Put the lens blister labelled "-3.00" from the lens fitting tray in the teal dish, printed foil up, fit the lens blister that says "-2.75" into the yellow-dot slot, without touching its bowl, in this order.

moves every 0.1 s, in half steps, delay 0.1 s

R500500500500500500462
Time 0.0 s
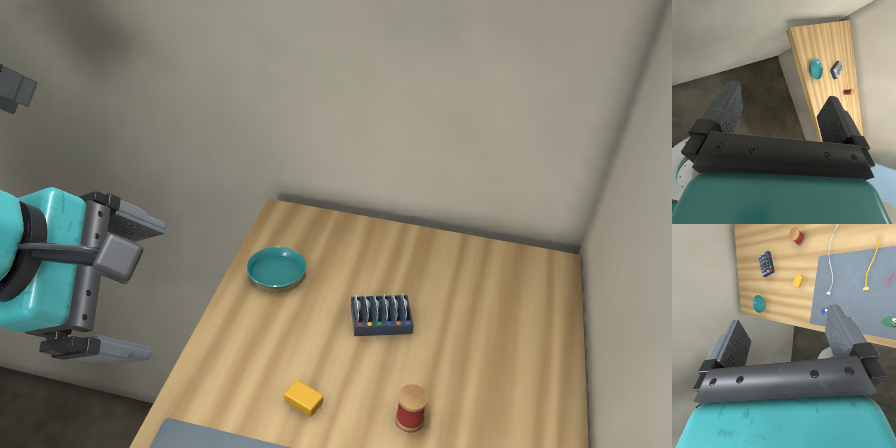C539 R464600348557572540500549413094 L388627477578558523557449436094

R505508507496498501500
R512518521487496504500
R525534541482494507500
R536548560480492508500
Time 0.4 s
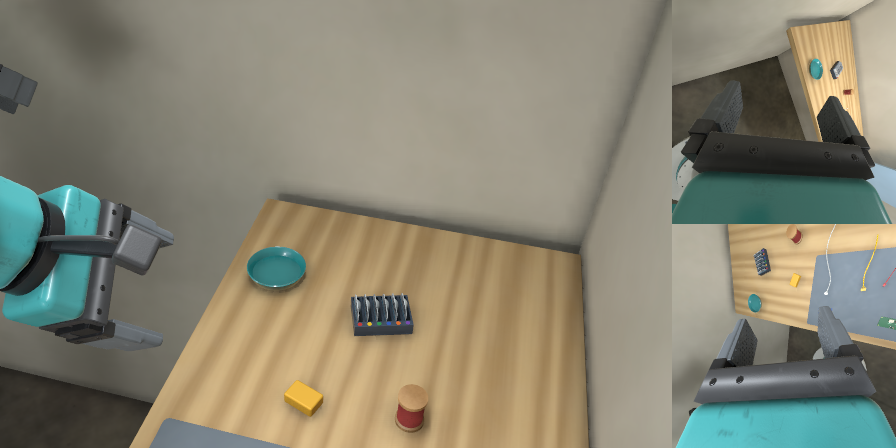C539 R467604353554576536501542409067 L388627477578558523557449436094

R544558569482492507500
R545560572485494505500
R546560570485494503500
R547560572487494504500
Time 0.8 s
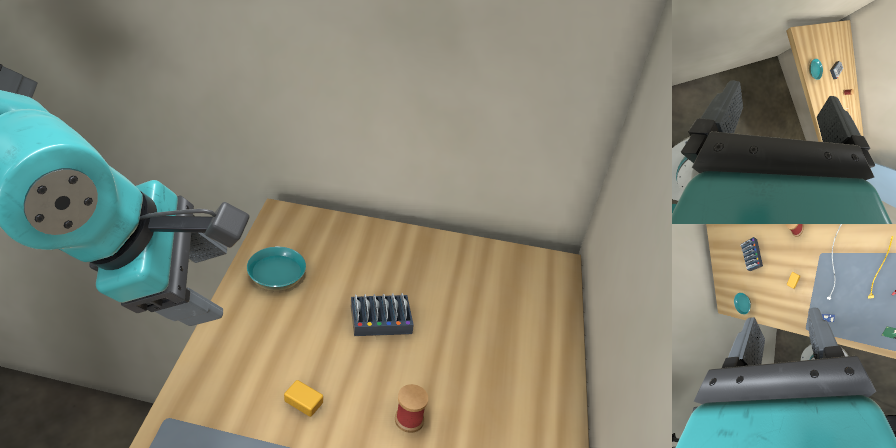C539 R477617368548583528504530405056 L388627477578558523557449436094

R547558572487494502500
R548558570488496500500
R547560572490496498500
R547560572490496498500
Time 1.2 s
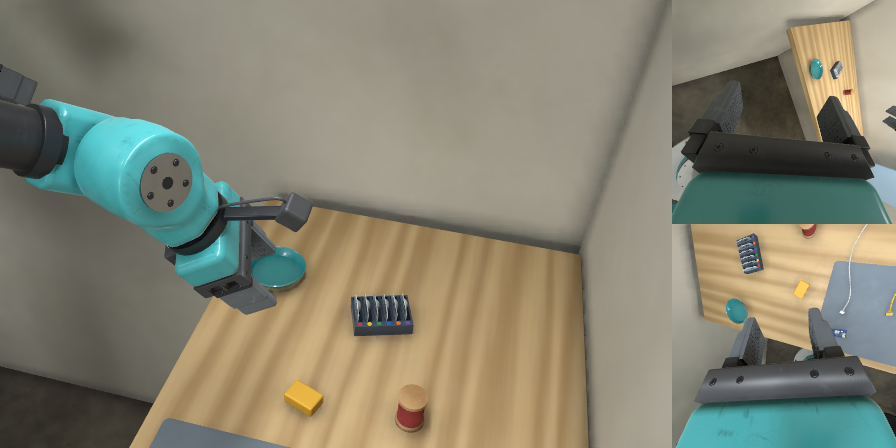C539 R487630384546586522508521403056 L388627477578558523557449436094

R550560570491498496500
R550560568491498496500
R550560568493498495500
R551558567493500493500
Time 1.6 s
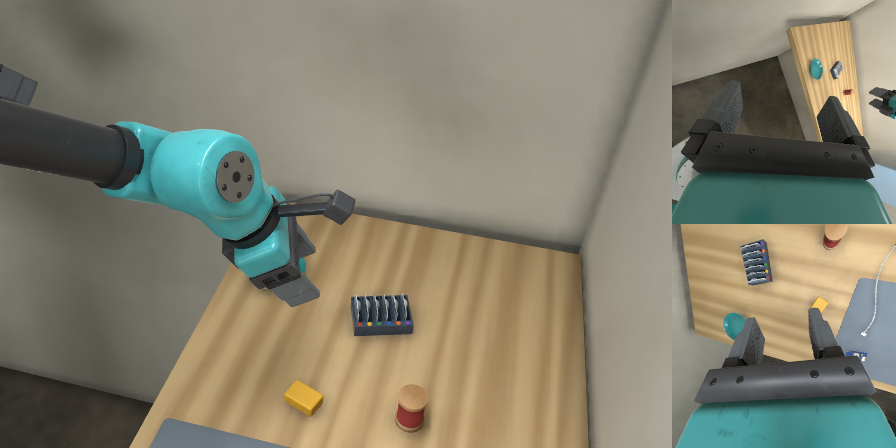C539 R498643399548586517510514401056 L388627477578558523557449436094

R552560567492500490500
R551560567492500490500
R555562565492502488500
R556562561493504484500
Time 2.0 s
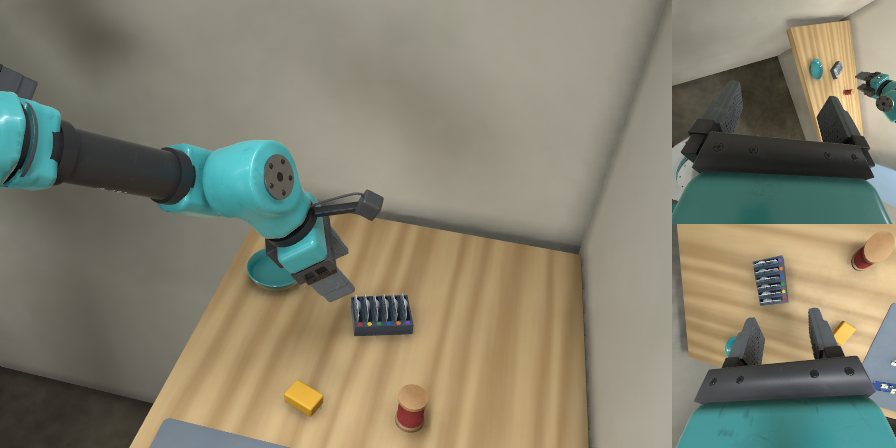C539 R510656413553584511510507401056 L388627477578558523557449436094

R552558548493504484500
R544548535493506484500
R531530518494504487500
hold
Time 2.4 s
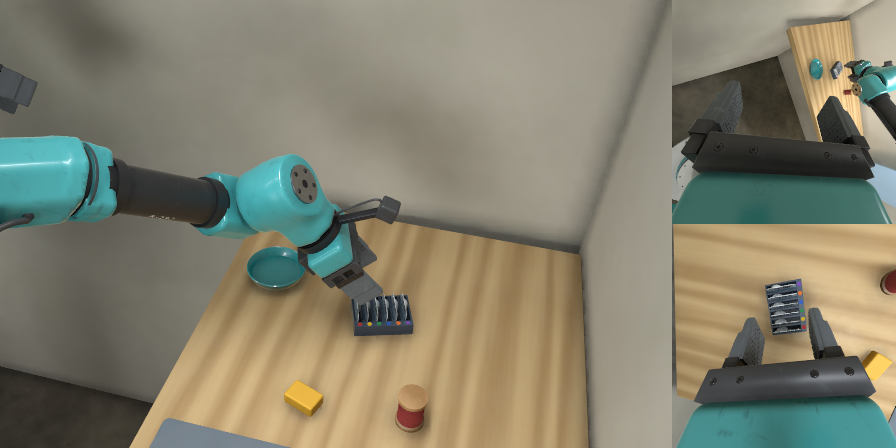C539 R519667422562578504507500400056 L388627477578558523557449436094

R504500499
hold
hold
R504510501
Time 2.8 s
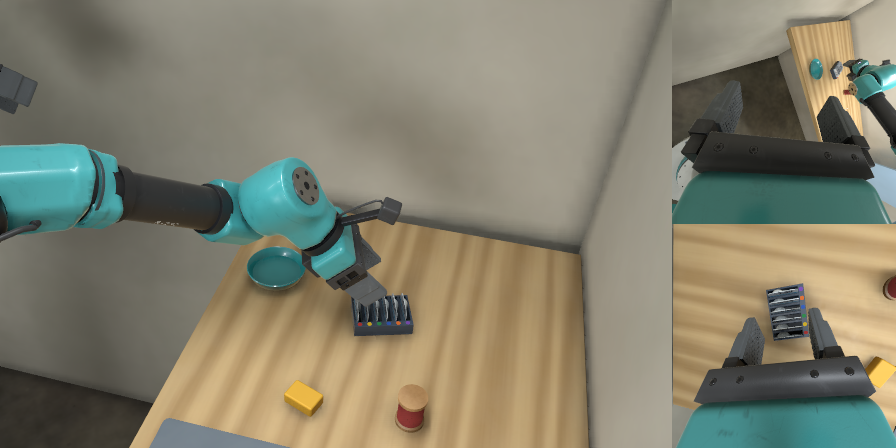C539 R520667422563578504507500400056 L388627477578558523557449436094

R508526501
R510536502500502500500
R508538501
R504532501
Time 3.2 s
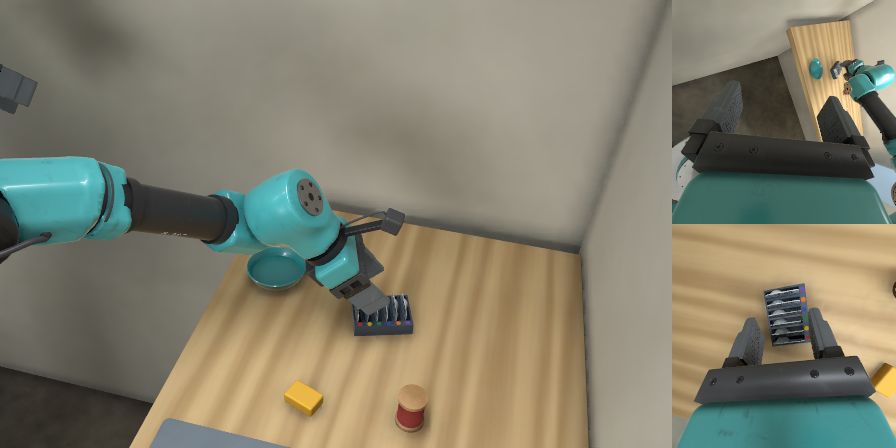C539 R521674422563578504506500400056 L388627477578558523557449436094

R502522500
R502512502
R500512500
R500508500
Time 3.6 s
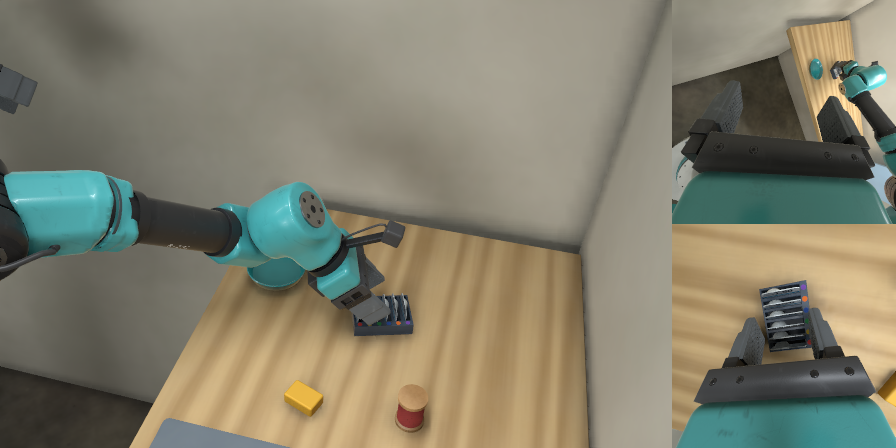C539 R522678422563578504506500400056 L388627477578558523557449436094

R500504500
hold
hold
R500500500500500500489
hold
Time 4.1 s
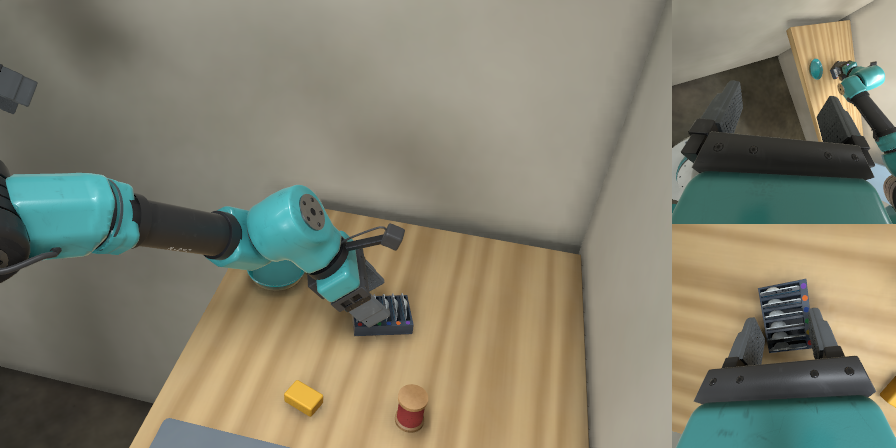C539 R522678422563578504506500400056 L388627477578558523557449436094

hold
hold
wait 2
R500490500
R500478500
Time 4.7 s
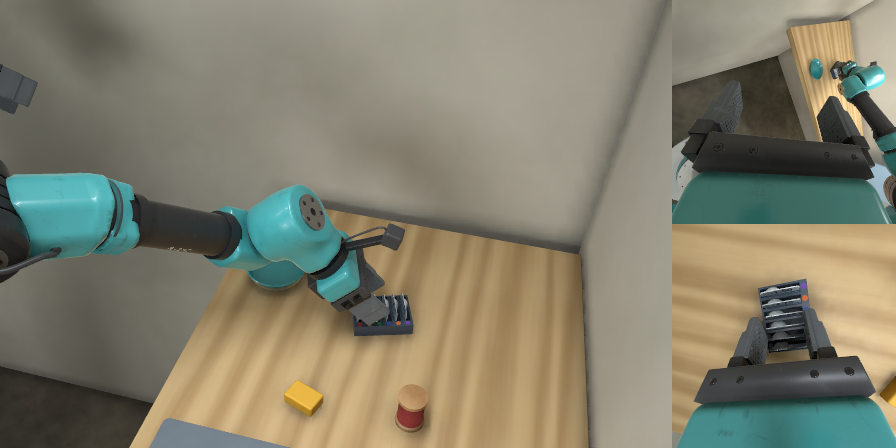C539 R522678422563578504506500400047 L388627477578558523557449436094

R502464500
R500458502
R486454510499504508500
R468460520495508517500
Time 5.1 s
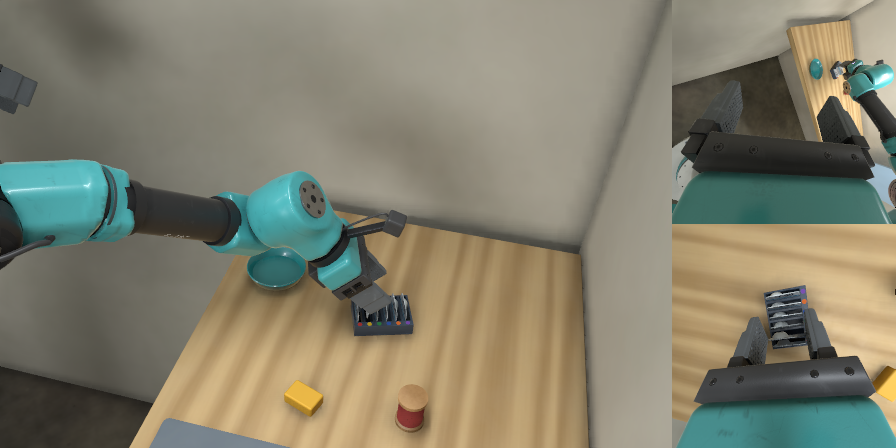C539 R521670422562578504506500400047 L388627477578558523557449436094

R440474539494506523500
R417492553494502529500
R407502562494498533500
R407512564494496533500
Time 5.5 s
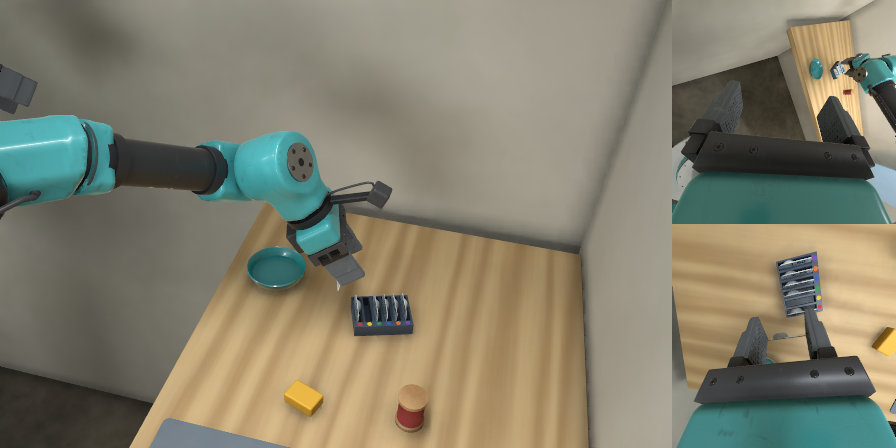C539 R507666432546589499503497400047 L388627477578558523557449436094

R412524559497496536500
R421532552501498537500
R444536536502498533500
R468532520503500525500
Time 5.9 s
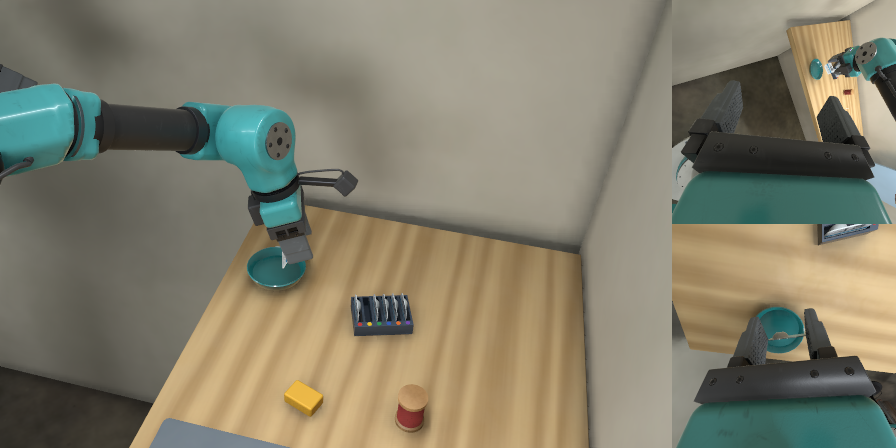C539 R490671444522597499507498400047 L388627477578558523557449436094

R487520506503502515500
R495508503
hold
hold
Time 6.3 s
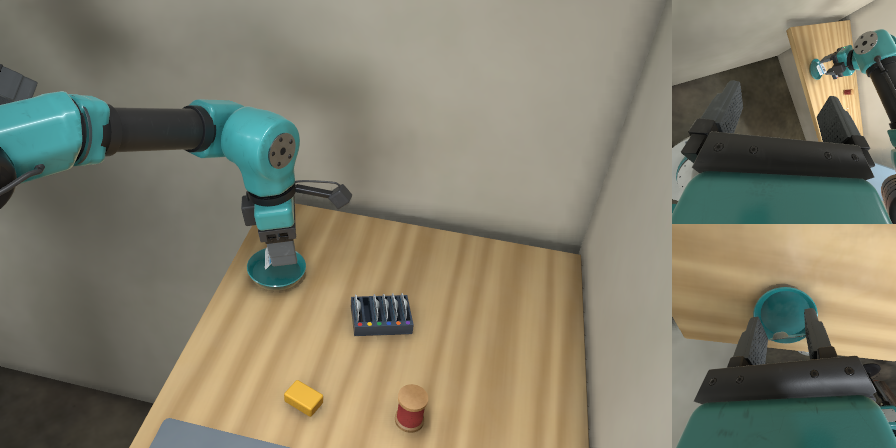C539 R487674446514599501506500400047 L388627477578558523557449436094

R502514500500500502500
R506526501499500504500
R504528501501500504500
R502520500
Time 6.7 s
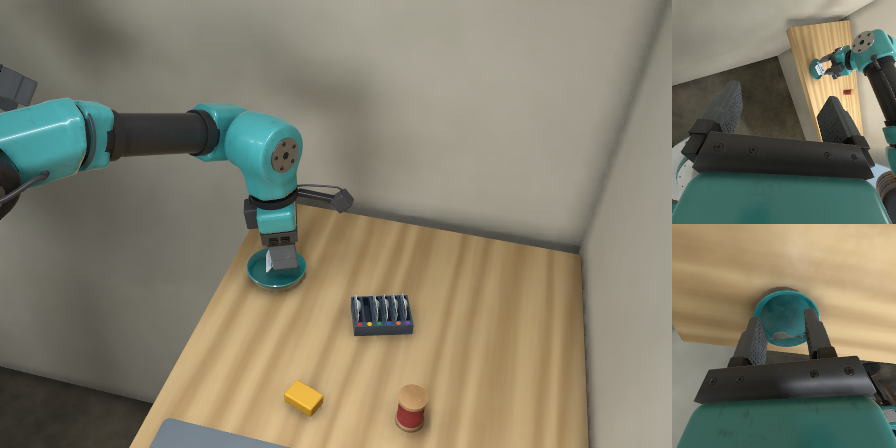C539 R488678446511599501506500400047 L388627477578558523557449436094

R500516500
R500512502
R500506500
hold
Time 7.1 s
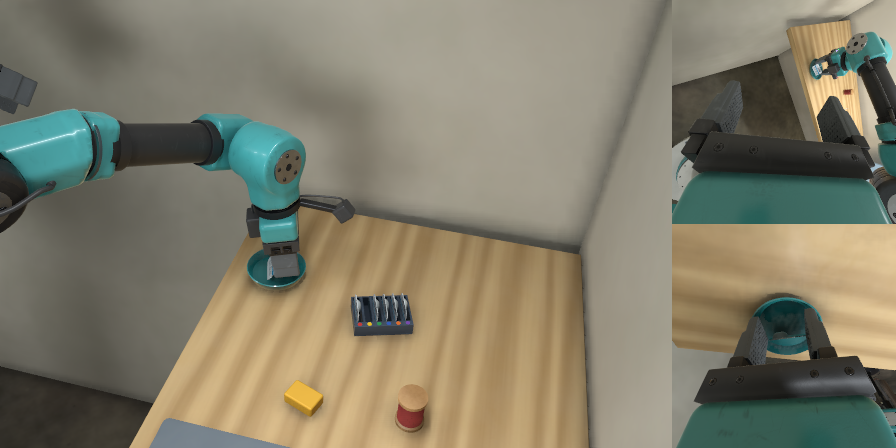C539 R488681446511599501506501400047 L388627477578558523557449436094

hold
hold
R500500500500500500508
hold
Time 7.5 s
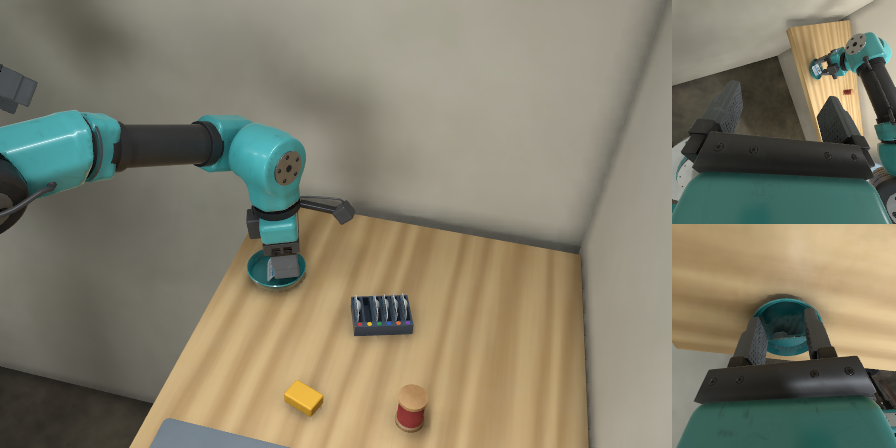C539 R488681446511599501506501400051 L388627477578558523557449436094

hold
hold
hold
hold
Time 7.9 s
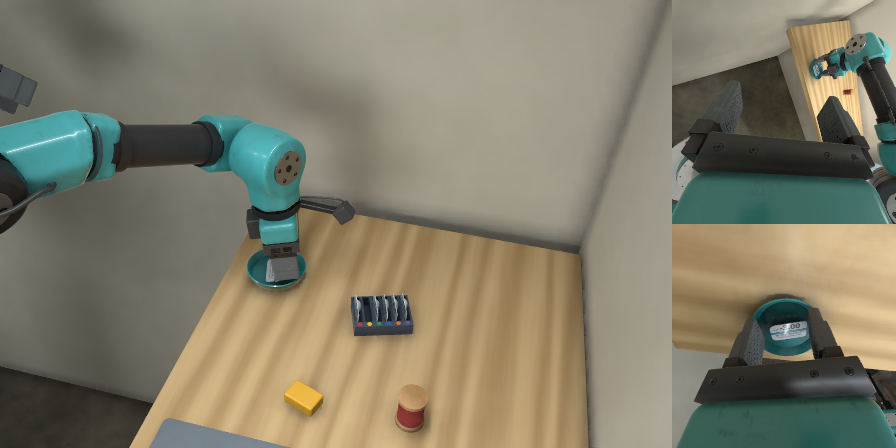C539 R488681446511599501506501400055 L388627477578558523557449436094

hold
hold
R502480500499500496500
R509460498500500492500
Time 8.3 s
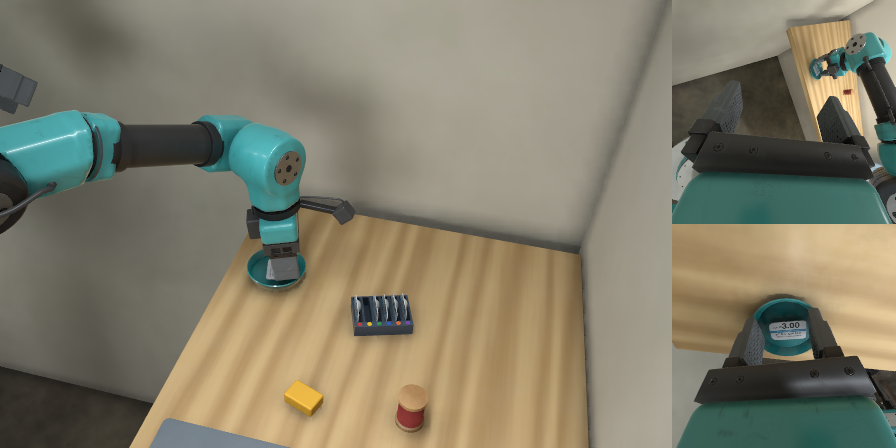C539 R488680446512599501506500400055 L388627477578558523557449436094

R534450482502500480500
R564456465501500472500
R582462454502500470500
R591474450504500470500
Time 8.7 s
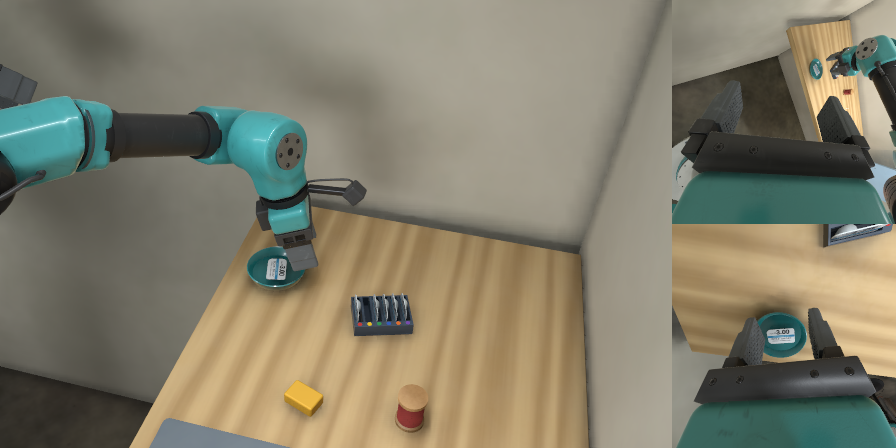C539 R500670439530595502506500400055 L388627477578558523557449436094

R594484446503500472500
R595488449503500474500
R597498451501500472500
R595506451502500468500
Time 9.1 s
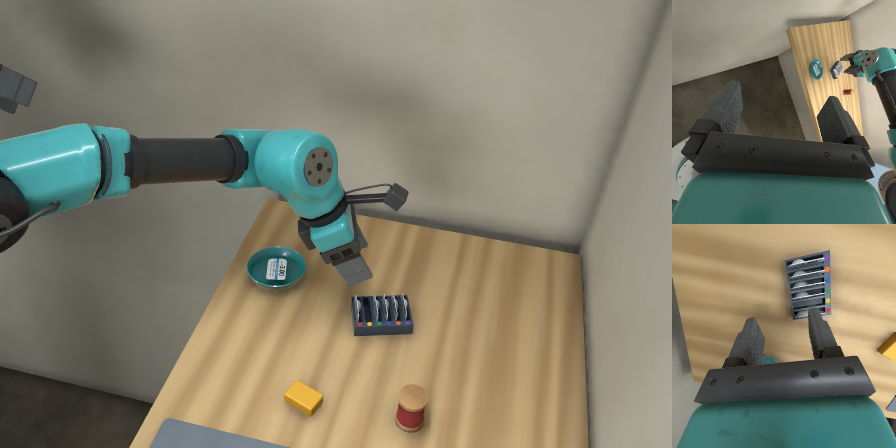C539 R520667428549587503506500400055 L388627477578558523557449436094

R569514466501500472500
R544516482502500476500
R522514494
R509504498501500494500
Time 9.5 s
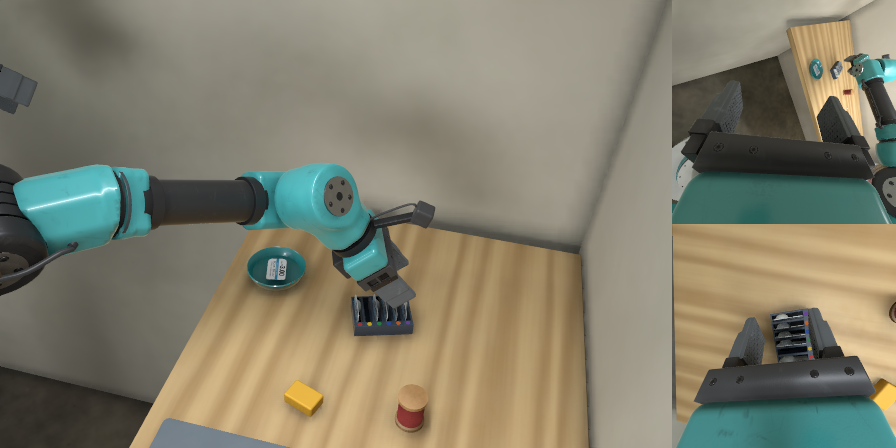C539 R531670422562578504506500400055 L388627477578558523557449436094

hold
hold
R504520501
R506536499
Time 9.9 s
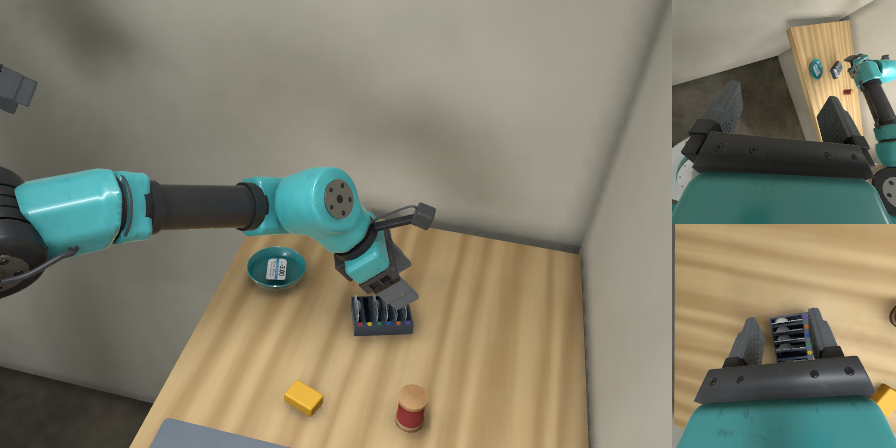C539 R531671423563578504506500400055 L388627477578558523557449436094

R504536499500500502500
R502522500
R502520502
R502514500
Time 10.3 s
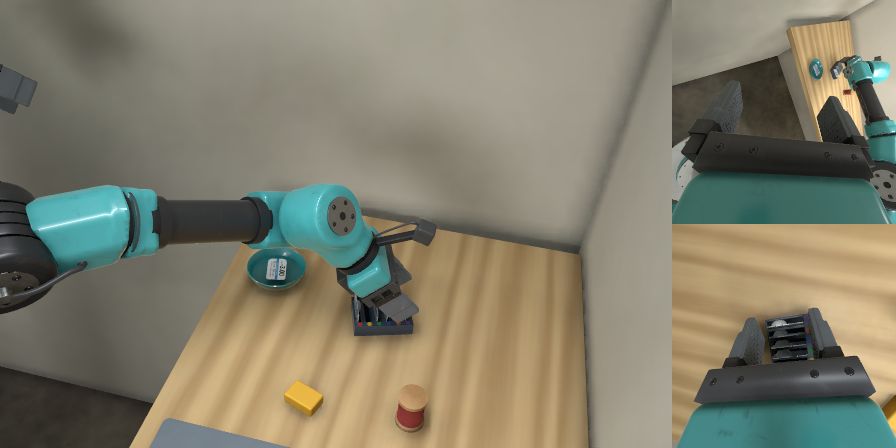C539 R532677423562578504506500400055 L388627477578558523557449436094

R500508500
hold
hold
R500500500500500500489
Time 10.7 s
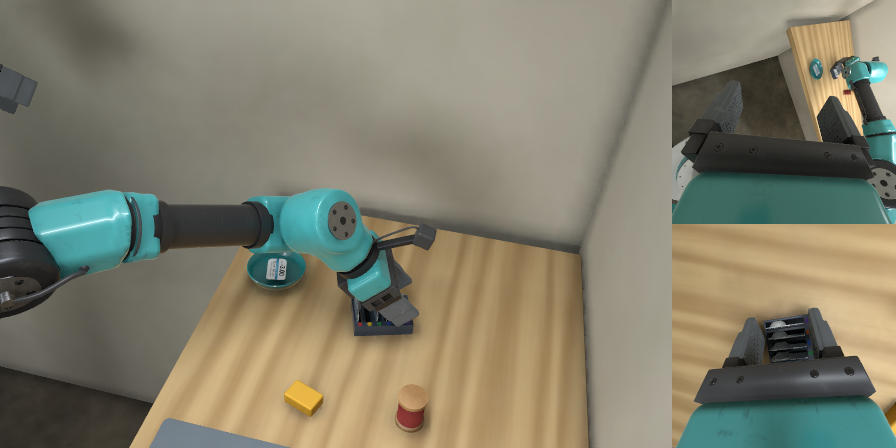C539 R532678423562578504506500400055 L388627477578558523557449436094

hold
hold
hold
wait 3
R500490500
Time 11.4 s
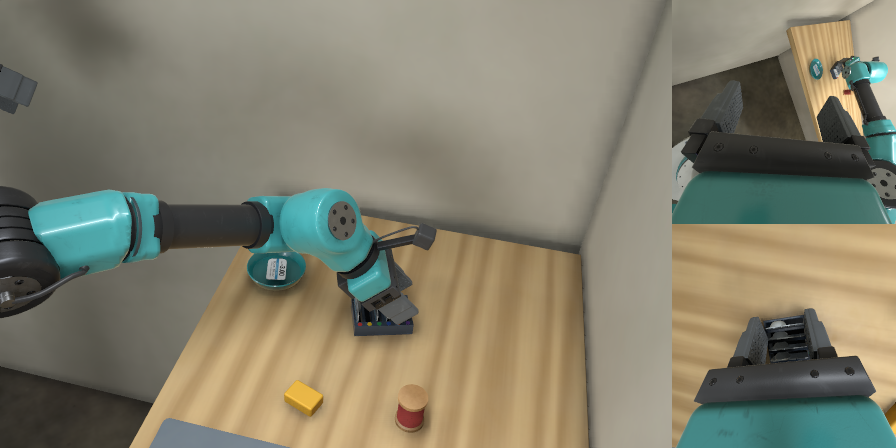C539 R532678422562578504506500400047 L388627477578558523557449436094

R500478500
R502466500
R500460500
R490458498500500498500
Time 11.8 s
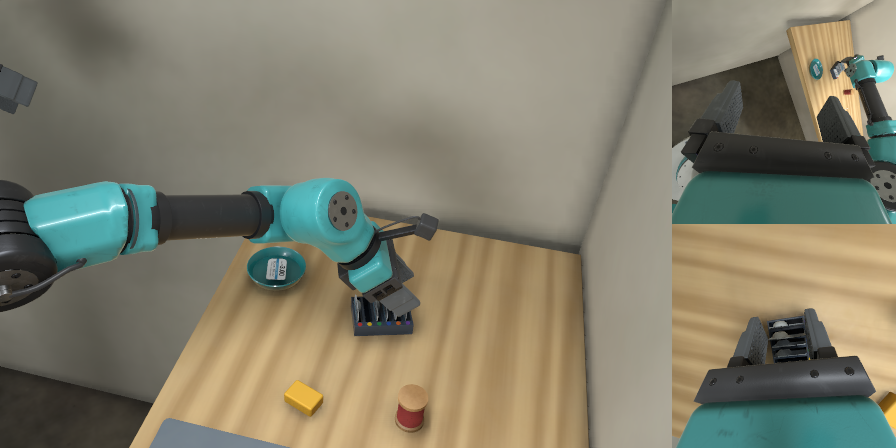C539 R532672423562578504506500400048 L388627477578558523557449436094

R478462498499500496500
R462478497501500496500
R451498499501500496500
R462516499
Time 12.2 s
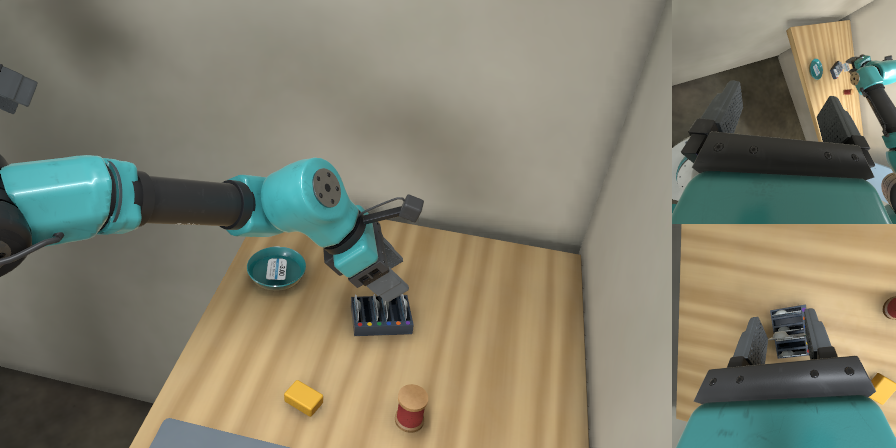C539 R525667422565576503506499400047 L388627477578558523557449436094

R480526500
R492518499
hold
hold
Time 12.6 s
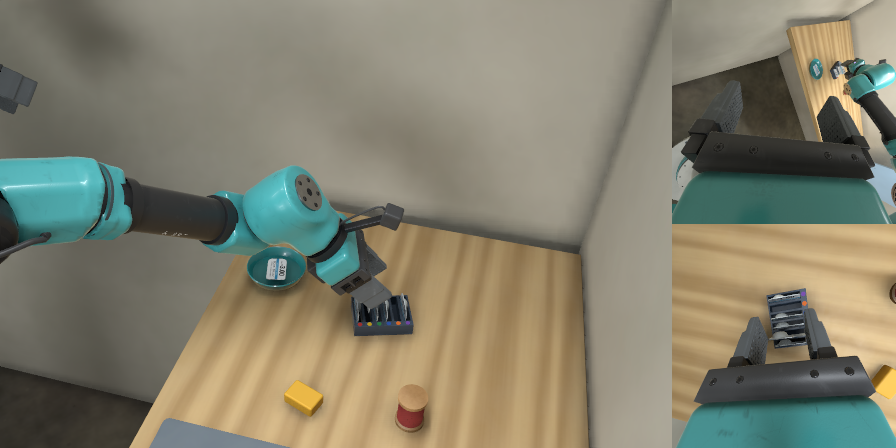C539 R522670422565576504506500400047 L388627477578558523557449436094

R500502500
hold
R500506500
R500510500
R500512500502498502500
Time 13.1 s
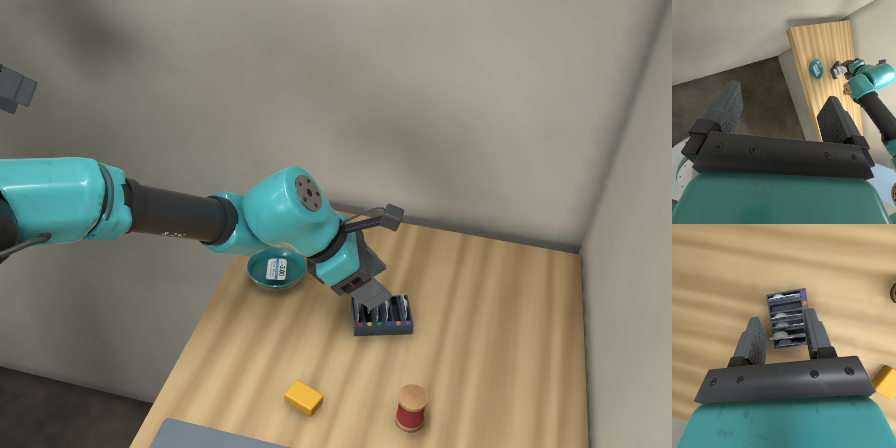C539 R522671422565576504506500400047 L388627477578558523557449436094

R500512500
R500512500500500502500
R498512500
R498510500
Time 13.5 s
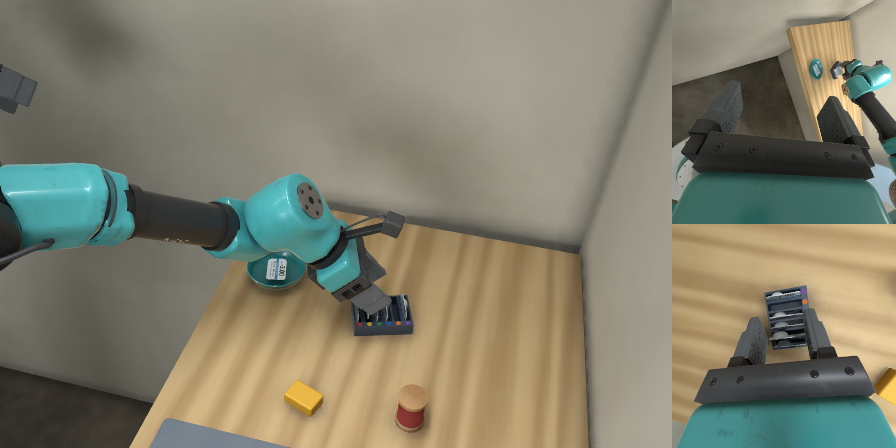C539 R522674422564577504507500400047 L388627477578558523557449436094

R500510498
R500512500
R498512500
R498510500
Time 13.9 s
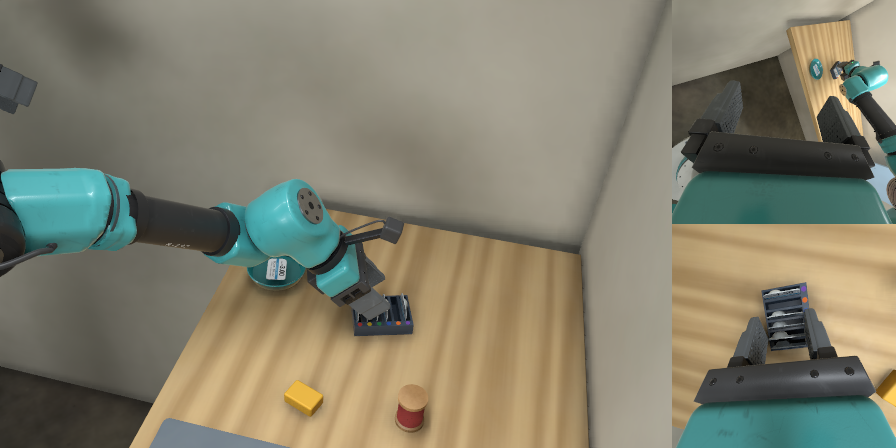C539 R522676422564577504507500400047 L388627477578558523557449436094

R500510498
R500510500
R500506500
hold
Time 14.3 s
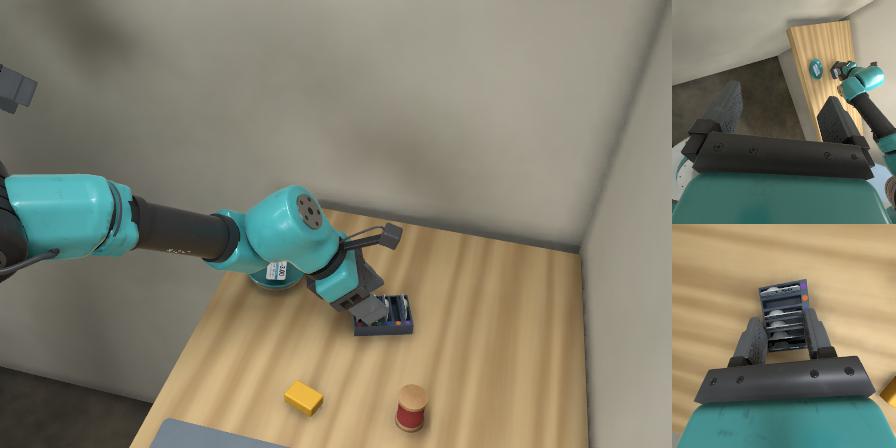C539 R522678422564577504507500400047 L388627477578558523557449436094

hold
R500500500500500500509
hold
hold
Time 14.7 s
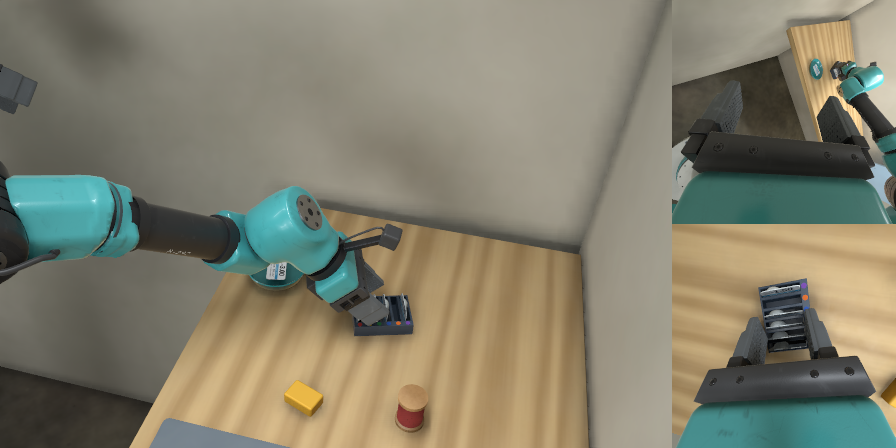C539 R522678422564577504507500400056 L388627477578558523557449436094

hold
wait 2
R500490500
R500476500
R496460497
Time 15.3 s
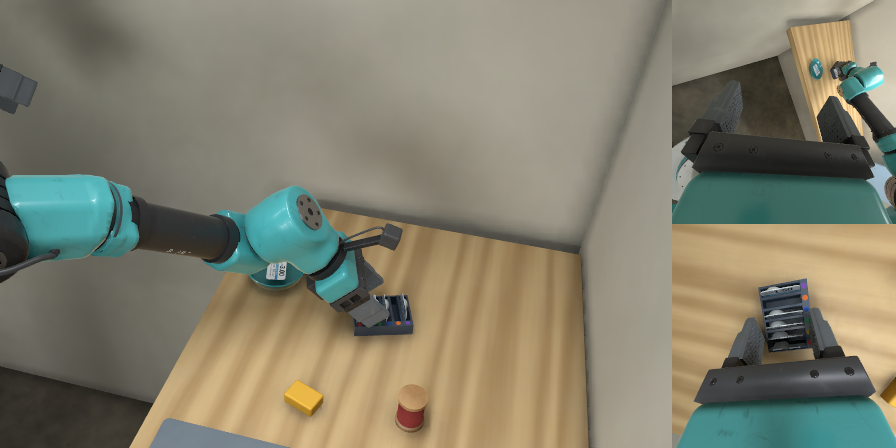C539 R522677422564577504507500400056 L388627477578558523557449436094

R489448494500500500530
R472442489
R455440481
R444446475
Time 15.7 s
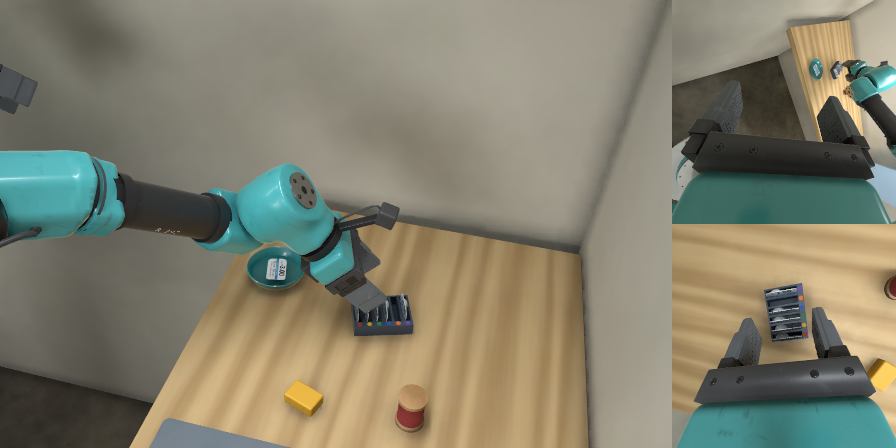C539 R517666420564577504507500400072 L388627477578558523557449436094

R440456472
R448470476
R459478480
R478490488
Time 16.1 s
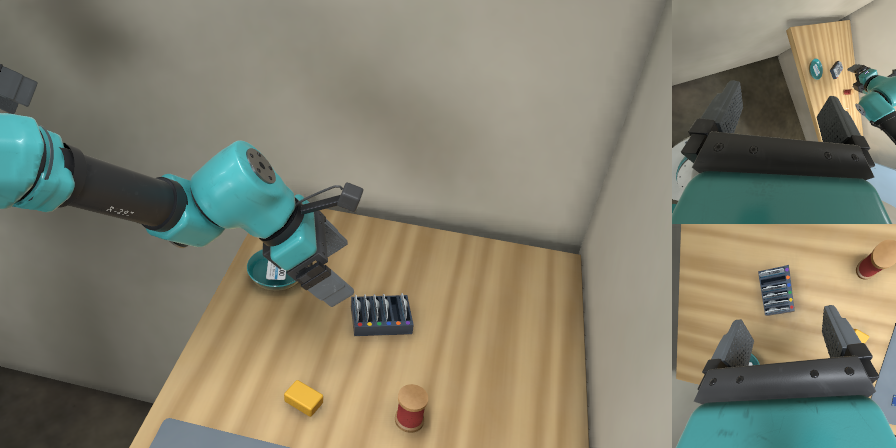C539 R505657415564576504507500400086 L388627477578558523557449436094

hold
R498502500
hold
hold
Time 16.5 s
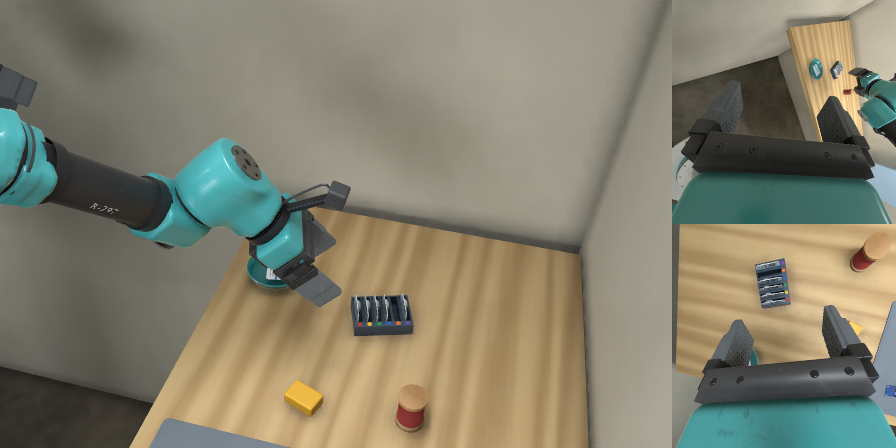C539 R503656414564577504507500400086 L388627477578558523557449436094

hold
hold
hold
hold
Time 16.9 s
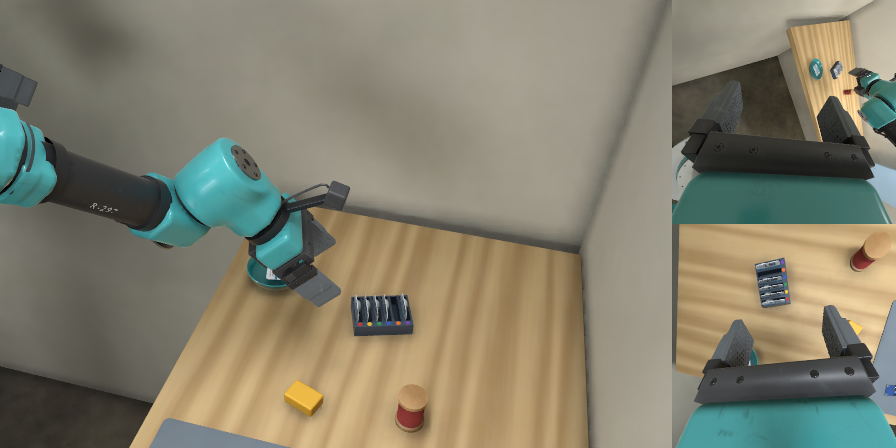C539 R503656414564577504507500400086 L388627477578558523557449436094

hold
hold
hold
hold
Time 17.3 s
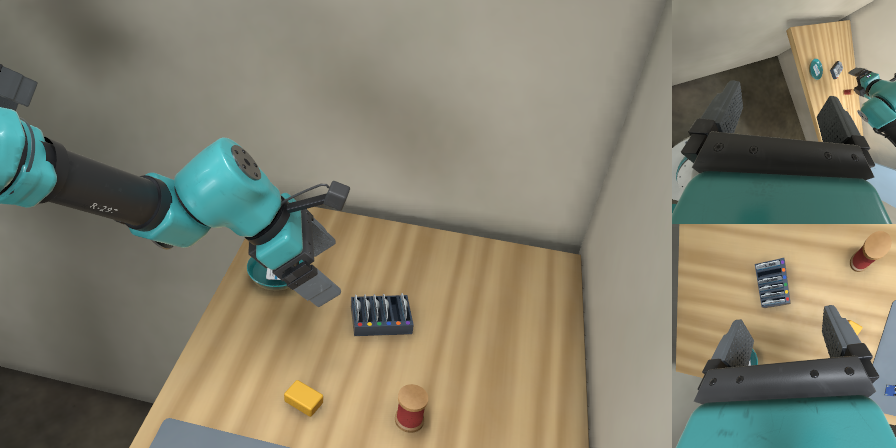C539 R503656414564577504507500400086 L388627477578558523557449436094

done
